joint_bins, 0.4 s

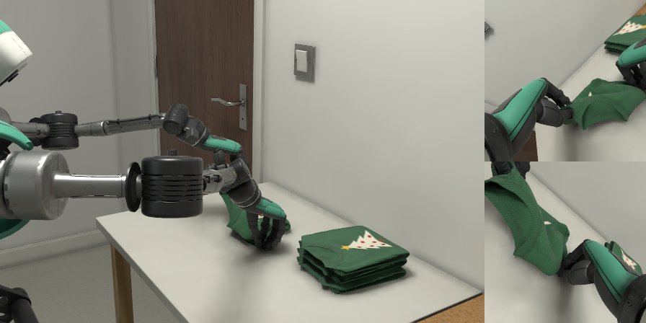R joints 104 39 -107 87 62 -47 59, 651 -130 16, 1 6 -100, 99 10 2, 0, tips 16 39 125, 22 52 126, 3 49 125, -13 47 122, -28 49 109. L joints 82 29 -67 85 45 -58 39, 683 41 109, 20 -11 -97, -93 29 -23, 3, tips 16 -36 124, 22 -53 126, 4 -56 125, -13 -49 123, -28 -49 109. Torso joints 184. Base. Camera -24 -1119 593, 51 81 -30, 85 -53 1

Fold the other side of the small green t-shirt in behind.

128 128 128 128 128 128 128 0 128 128 128 128 128 128 128 128 128 128 128 128 128 128 128 135 110 127 93 133 146 112 0 128 128 128 128 128 128 128 128 128 128 128 128 128 128 128 128 128 128 128
